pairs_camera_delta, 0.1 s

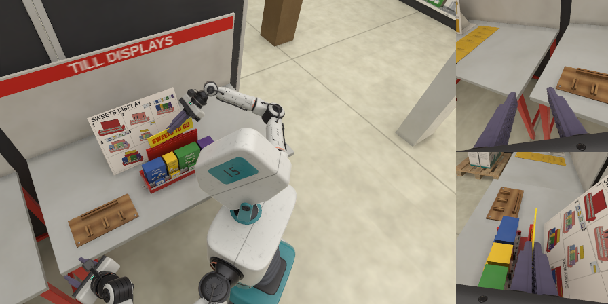R -260 -100 1360, -71 68 17, -53 -69 49, 2. L -485 376 972, -75 3 65, 46 -69 56, 51. Base. Camera 2108, 5 -61 -79

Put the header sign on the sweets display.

R: position x=+1 y=+5 z=+1 rotation rx=+0.2 ry=+0.6 rz=-1.1 grip=-2 | L: position x=+0 y=+0 z=+0 rotation rx=-0.1 ry=-0.1 rz=-0.1 | base forward=+0 left=+0 turn_left=+0.0
